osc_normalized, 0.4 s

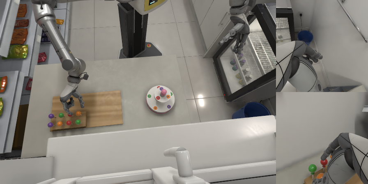R 369 -778 134, 62 -16 -77, 4 -97 23, 31, tips 13 18 134, 16 84 135, 7 47 80, -11 44 71. L 652 -11 340, 30 -69 -66, -60 -67 44, 104, tips 9 10 133, 25 -112 135, 6 -113 135, -11 -113 131. Base. Camera 728 -666 950, -27 24 -93, 63 78 2

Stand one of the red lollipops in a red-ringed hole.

[-0.136, -0.270, -0.117, -0.037, 0.009, 0.067, 0.39, 0.000, 0.000, 0.000, 0.000, 0.000, 0.000, 0.000, 0.000, 0.000, 0.000, 0.000, 0.000, 0.002, 0.000, -0.001, 0.000, 0.000, 0.000, -1.00, 0.000, 0.000, 0.000, 0.000, 0.000, 0.000, 0.000, 0.000, 0.000, 0.000, 0.000, 0.000, 0.000, 0.000, 0.000]
